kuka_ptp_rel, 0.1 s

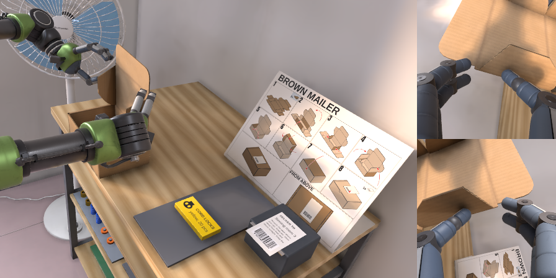R joints 16 -20 105 49 -60 -57, 502 -164 980, 87 50 2, 9 -18 98, 41, tips 0 -30 145, 12 28 146, -12 29 147. L joints 7 13 70 53 -85 -80, 589 61 979, 31 -95 2, -19 -8 -98, 41, tips 0 29 146, 12 -28 147, -12 -29 146. Torso joints 738. Base. Camera -99 -666 1433, 74 38 -56, 54 -83 15

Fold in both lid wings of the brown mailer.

R: PTP_REL {A1 0.52, A2 0.51, A3 0.16, A4 0.08, A5 -2.83, A6 2.53}
R: GRIP(46.5)
L: PTP_REL {A1 0.08, A2 0.29, A3 -0.67, A4 0.55, A5 -0.73, A6 0.69}
L: GRIP(39.6)
